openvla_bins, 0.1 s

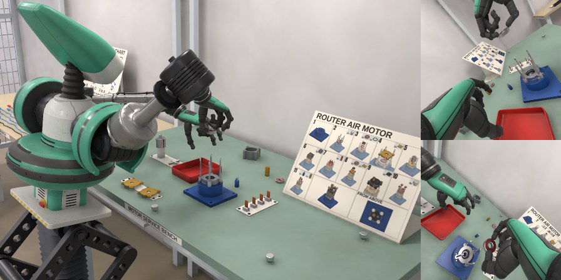R 4 -24 1517, 0 94 33, 71 -23 67, 15, tips 17 26 107, 17 68 108, 7 45 63, -12 73 107, -24 60 92. L -26 14 1712, 31 93 21, -86 18 47, 52, tips 12 -1 124, 21 -93 125, 6 -44 66, -12 -107 121, -28 -104 102. Base. Camera 722, 1 -94 -34

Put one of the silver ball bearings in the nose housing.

127 135 130 128 128 128 1 128 128 128 128 128 128 128 128 128 128 128 128 128 128 128 128 128 128 128 128 128 138 128 128 128 128 128 128 128 128 128 128 128 128 128 128 128 128 128 128
